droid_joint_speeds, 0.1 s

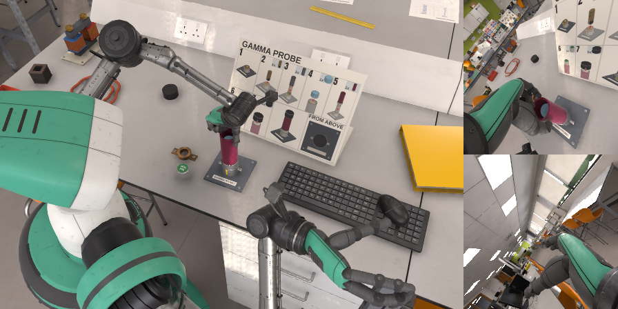R joints 31 43 1 139 134 102 -59, 391 -453 438, 83 -54 17, -56 -82 10, 96, tips 15 -12 123, 21 106 124, 4 106 125, -13 107 122, -28 104 102. L joints 129 18 -118 98 106 -105 154, 448 109 173, 1 -1 -100, -5 -100 1, 39, tips 15 -10 124, 15 -84 126, 6 -43 74, -10 -41 66, -21 -39 60. Torso joints 291. Base. Camera 52 -539 1019, 33 53 -78, 83 -56 -4

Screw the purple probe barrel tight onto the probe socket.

[0.01, 0.00, -0.01, 0.01, -0.01, 0.01, -0.01, 0.00, 0.000, 0.000, 0.000, 0.000, 0.000, 0.000, 0.000, 0.000, 0.000, 0.000, 0.000, 0.000, 0.000, 0.000, 0.000, 0.00, 0.01, 0.00, 0.02, -0.02, 0.01, -0.01, 0.65, 0.000, -0.020, 0.000, 0.000, 0.024, 0.000, 0.000, 0.000, 0.000, 0.000, 0.000, 0.000, 0.000, 0.000, 0.000, 0.000, 0.000, 0.000, 0.00]
